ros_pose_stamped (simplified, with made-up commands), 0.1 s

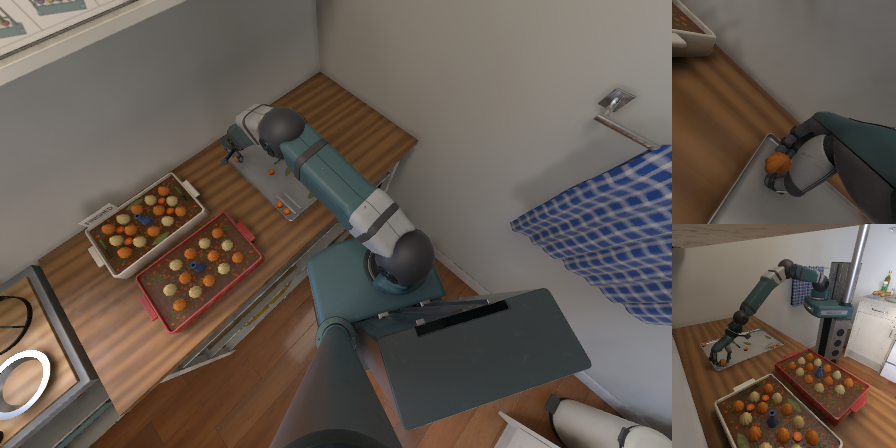R 678 405 21, 5 5 -100, 86 51 6, 30, tips 15 23 125, 21 66 125, 4 68 125. Base. Camera -6 159 790, 35 -9 -93, -25 -97 0
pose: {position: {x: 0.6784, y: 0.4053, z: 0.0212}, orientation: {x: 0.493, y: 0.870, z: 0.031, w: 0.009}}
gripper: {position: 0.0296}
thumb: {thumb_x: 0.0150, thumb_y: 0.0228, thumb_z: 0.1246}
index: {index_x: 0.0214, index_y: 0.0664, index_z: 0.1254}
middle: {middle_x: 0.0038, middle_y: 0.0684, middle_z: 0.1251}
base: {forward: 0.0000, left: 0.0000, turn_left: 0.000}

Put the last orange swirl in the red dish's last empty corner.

pose: {position: {x: 0.6792, y: 0.4056, z: 0.0389}, orientation: {x: 0.492, y: 0.870, z: 0.033, w: 0.008}}
gripper: {position: 0.0146}
thumb: {thumb_x: 0.0160, thumb_y: 0.0396, thumb_z: 0.1209}
index: {index_x: 0.0211, index_y: 0.0571, index_z: 0.1230}
middle: {middle_x: 0.0038, middle_y: 0.0637, middle_z: 0.1237}
base: {forward: 0.0000, left: 0.0000, turn_left: 0.001}
